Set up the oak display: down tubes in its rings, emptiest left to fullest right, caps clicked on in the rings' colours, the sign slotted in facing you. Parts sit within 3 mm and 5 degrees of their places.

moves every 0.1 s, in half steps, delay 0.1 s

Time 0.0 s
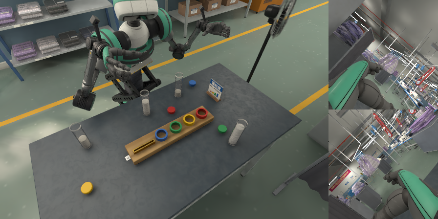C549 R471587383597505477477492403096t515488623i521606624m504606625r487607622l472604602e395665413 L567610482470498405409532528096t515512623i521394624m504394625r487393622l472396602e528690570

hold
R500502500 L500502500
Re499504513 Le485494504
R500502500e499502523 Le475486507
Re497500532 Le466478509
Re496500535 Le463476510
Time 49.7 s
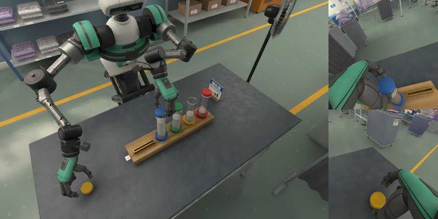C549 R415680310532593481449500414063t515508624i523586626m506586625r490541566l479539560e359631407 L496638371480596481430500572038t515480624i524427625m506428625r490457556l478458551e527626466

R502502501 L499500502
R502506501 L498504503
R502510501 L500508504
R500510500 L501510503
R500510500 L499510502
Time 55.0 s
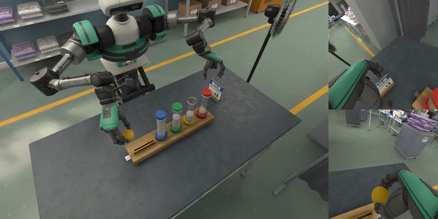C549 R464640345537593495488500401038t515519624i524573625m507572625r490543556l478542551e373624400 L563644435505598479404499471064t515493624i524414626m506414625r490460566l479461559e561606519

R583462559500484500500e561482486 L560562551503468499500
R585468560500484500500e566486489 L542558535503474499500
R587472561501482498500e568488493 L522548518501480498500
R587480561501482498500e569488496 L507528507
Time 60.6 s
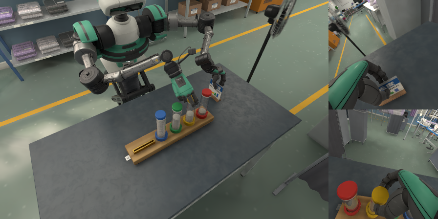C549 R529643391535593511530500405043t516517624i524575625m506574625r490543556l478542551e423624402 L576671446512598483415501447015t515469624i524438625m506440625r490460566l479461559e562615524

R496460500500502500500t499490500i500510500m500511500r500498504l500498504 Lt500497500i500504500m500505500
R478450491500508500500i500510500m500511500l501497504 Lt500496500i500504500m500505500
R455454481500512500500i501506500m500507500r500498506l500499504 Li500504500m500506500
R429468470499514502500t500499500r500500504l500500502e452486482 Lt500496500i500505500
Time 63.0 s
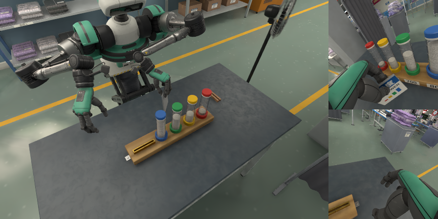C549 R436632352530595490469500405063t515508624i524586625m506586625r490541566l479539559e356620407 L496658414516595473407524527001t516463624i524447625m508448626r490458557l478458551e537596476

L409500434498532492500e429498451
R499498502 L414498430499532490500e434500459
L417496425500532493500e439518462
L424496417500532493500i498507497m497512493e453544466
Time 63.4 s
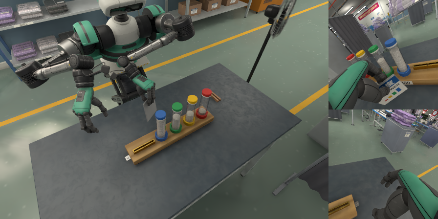C549 R436632352530595490469500405063t515508624i524586625m506586625r490541566l479539559e356620407 L477658399516594469417530548001t516463624i524447625m508448626r490458556l478458551e522596465

L434494409498532492500e460560470
L453492402498532492500e465562476
L473486396498532492500i498508497m503510495e476558485
L500484394498532492500e489558491
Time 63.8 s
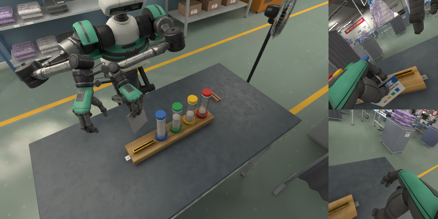C549 R436632352530595490469500405063t515508624i524586625m506586625r490541566l479539559e355620407 L463656380514593467432533565000t515464624i524446625m502450625r490458556l478458551e512607459

L520488399495530492500e499554497
L533498421497524493500m498511494e506536501
L532506449496518495500
L523506474497510498500
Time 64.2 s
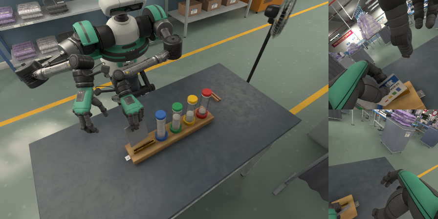C549 R436632352530595490469500405063t515508624i524586625m506586625r490541566l479539559e355620407 L466655361512593464448536577001t516463624i523446625m505449626r490458556l478458551e510617457

L511502493498504499500
hold
R500500500
hold
hold
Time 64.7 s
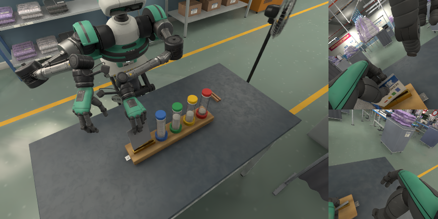C549 R436632352530595490469500405063t515508624i524586625m506586625r490541566l479539559e355620407 L468656359512592463451538579001t515463624i523446625m503450625r490458556l478458551e511618458

L499498497506506494500t500481493
L499498494510512487500
L499498494511514486500
L499500494511514486500
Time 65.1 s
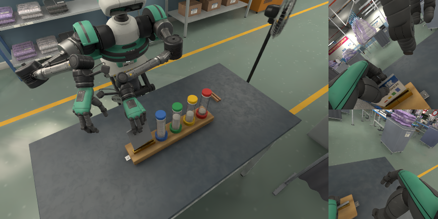C549 R436632352530595490469500405063t515508624i524586625m506586625r490541566l479539559e355620407 L468656358515593467457536583001t515463624i523446625m503449625r490458556l478458551e510617458

L499500497508510491500t499481493m502511493
L500498500
hold
hold
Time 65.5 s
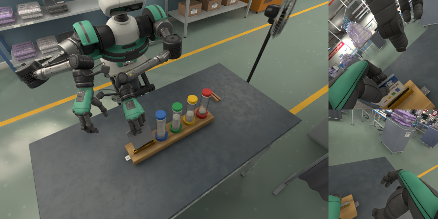C549 R436632352530595490469500405063t515508624i524586625m506586625r490541566l479539559e355620407 L468656358518594470464534587001t515464624i523446625m503450625r490458556l478458551e509616457

hold
L499502502501500503500
L499506502
L500510500501498503500
L503510499
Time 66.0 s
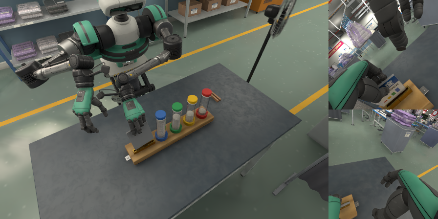C549 R436632352530595490469500405063t515508624i524586625m506586625r490541566l479539559e355620407 L468657358517594471464534587001t515464624i523446625m503450625r490458556l478458551e510617457

L501510498
L501508498
L501506498
L500500500
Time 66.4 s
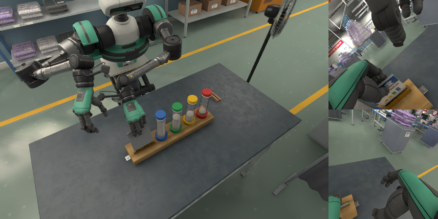C549 R436632352530595490469500405063t515508624i524586625m506586625r490541566l479539559e355620407 L468659358516594471463533587001t514464624i523447625m503450625r490458556l478458551e509618457

hold
Lt498481493m502512493
hold
hold
hold
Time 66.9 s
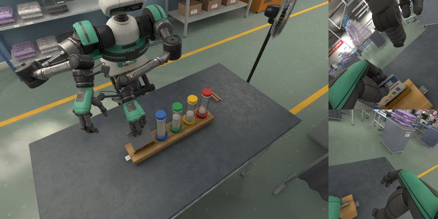C549 R436632352530595490469500405063t515508624i524586625m506586625r490541566l479539559e355620407 L468659358516594471463533587001t514464624i523447625m503450625r490458556l478458551e509618457

hold
L499500502501502498500
L497500505
L497502508
L497504508
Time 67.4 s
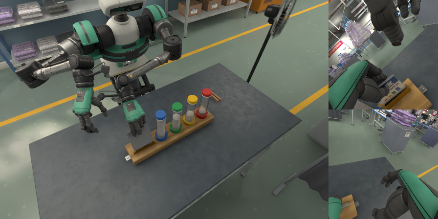C549 R436632352530595490469500405063t515508624i524586625m506586625r490541566l479539559e355620407 L468659358517594471464533587001t514464624i523447625m503450625r490458556l478458551e509618457

L499502502503500502500
L499498494507500504500
L502498489510500506500
L503498488510500506500
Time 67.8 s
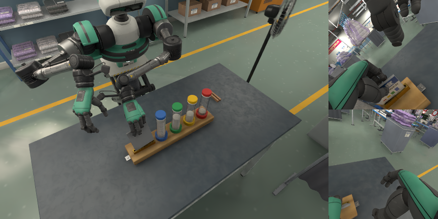C549 R436632352530595490469500405063t515508624i524586625m506586625r490541566l479539559e355620407 L468659358515595474463530588001t514464624i523447625m503450625r490458556l478458551e509618457

L504498486510500506500
L503498488508500505500
L505500489508500505500t498481492i498509496
L503498488510500506500
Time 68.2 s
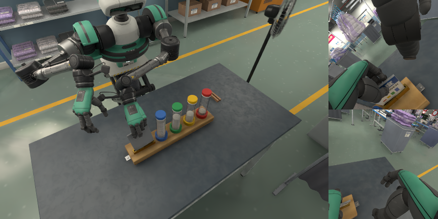C549 R436632352530595490469500405063t515508624i524586625m506586625r490541566l479539559e355620407 L469659356511598481462521590001t514464624i523447625m503450625r490458556l478458551e506618456

L506498487509500508500
L506498487507500507500
L506498487508500505500
L505498489508500505500
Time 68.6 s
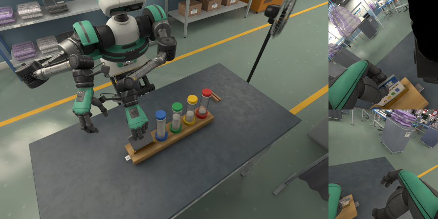C549 R436632352530595490469500405063t515508624i524586625m506586625r490541566l479539559e355620407 L469660353505599489461513591001t514464624i523447625m503450625r490458556l478458551e502618456

L505500492506502509500
L509502496501502510500e513496501
L513504501497500512500e530496505
L514504504496500514500e536498506
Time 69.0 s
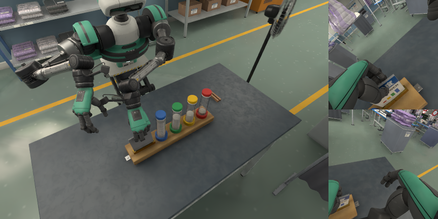C549 R436632352530595490469500405063t515508624i524586625m506586625r490541566l479539559e356620407 L471660352498600492461507592001t514464624i523447625m503450625r490458556l478458551e502617455

L511506505497500512500e530502505
L507508504
L503510502
L501510503
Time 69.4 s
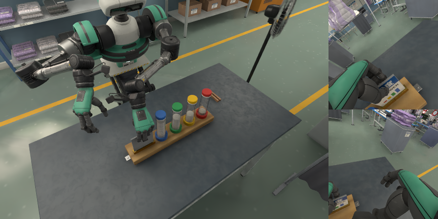C549 R436632352530595490469500405063t515508624i524586625m506586625r490541566l479539559e355620407 L472662353492599490460506592001t514464624i523447625m503450625r490458556l478458551e506618456

L502510504t497481493
hold
L502502501
hold
hold
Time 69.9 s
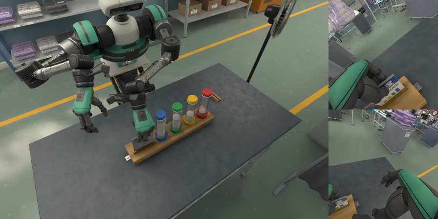C549 R436632352530595490469500405063t515508624i524586625m506586625r490541566l479539559e355620407 L473663353492599490460506592001t514464624i523447625m503450625r490458556l478458551e507618457

Lt498490497i499504499m502506497
L500500500t501500500i500500501m500501500
Lt500501500i500499500m499499500
Lt500501500i500498500m499499500
L500500500t499502499i500498499m499498499
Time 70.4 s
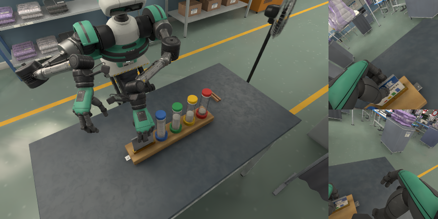C549 R436632352530595490469500405063t515508624i524586625m506586625r490541566l479539559e356620407 L473663353492599490460506592004t514466625i523446625m503449625r490458556l478458551e507618457

L500496500t499502500i500497500m499497500
L500478500t500509500i500491500m500487500r500500503l500501503
L500456500t501513500i501485500m501482500r500501504
L500432504t501516500i501482500m503481500r501503504l501502506
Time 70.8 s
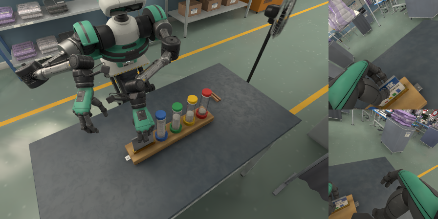C549 R436632352530595490469500405063t515508624i524586625m506586625r490541566l479539559e356620407 L473660353492599490461506592016t514471624i523440625m502441625r490458558l478459552e507618457

L499416509t501510500i501486500m503486500r500501505l501501503e504444505
L497416524r500501505e516442508
L494428543t500501500l500500502e534454514
L491450567m501499500e553466521
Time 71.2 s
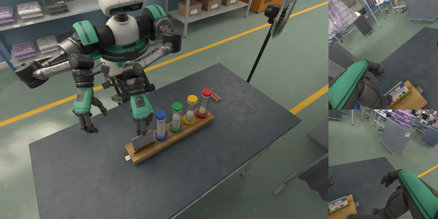C549 R436632352530595490469500405063t515508624i524586625m506586625r490541566l479539559e355620407 L472644356493599490461506592045t515484624i524423625m505424625r490460564l479460556e508608457

L489462585r500500502e564466530
L489470592l500500502e562468534
L490474588
L489480571l501500501
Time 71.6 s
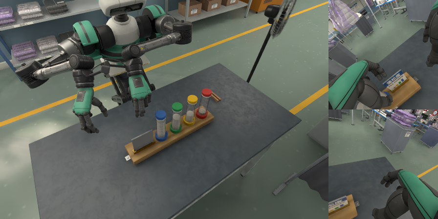C549 R436632352530595490469500405063t515508624i524586625m506586625r490541566l479539559e355620407 L470636374493599489460507592046t515484624i524423625m506423625r490460566l478461559e521601464

L492486551
L496494526
L499498509
hold
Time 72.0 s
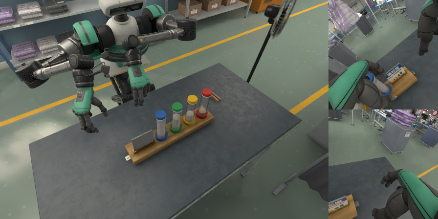C549 R436632352530595490469500405063t515508624i524586625m506586625r490541566l479539559e355620407 L469633383493599489461507592046t515484624i524423625m506423625r490460566l479461559e527599467

hold
hold
hold
hold
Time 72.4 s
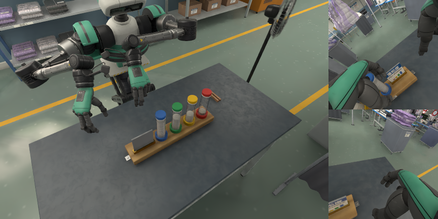C549 R436632352530595490469500405063t515508624i524586625m506586625r490541566l479539559e356620407 L469633383493599490461506592046t515484624i524423625m506423625r490460566l479461559e527599467

hold
hold
hold
hold
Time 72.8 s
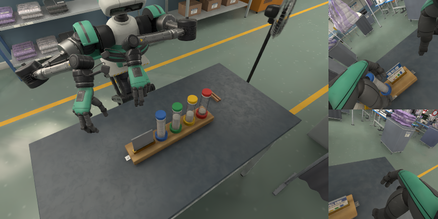C549 R436632352530595490469500405063t515508624i524586625m506586625r490541566l479539559e356620407 L469633383493599490461506592046t515484624i524423625m506423625r490460566l479461559e527599467

done
